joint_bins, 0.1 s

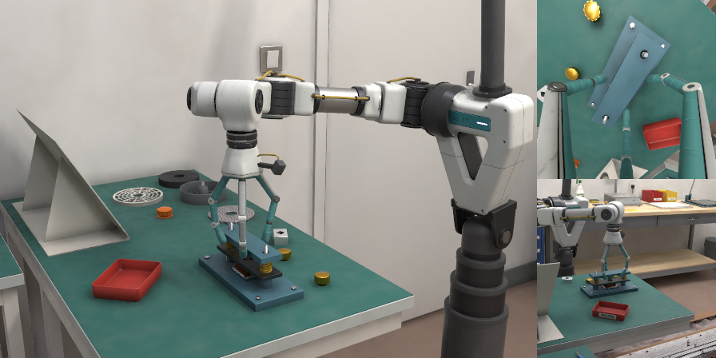R joints 103 23 -85 62 -89 99 -136, 675 -77 87, 0 0 -100, 100 -7 0, 84, tips 0 -48 200, 41 24 199, -42 24 199. Torso joints 255. Camera 1344 970 607, -55 -78 -30, -82 57 -1

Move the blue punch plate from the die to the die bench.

128 128 128 128 128 128 128 87 128 136 128 123 126 128 132 125 128 128
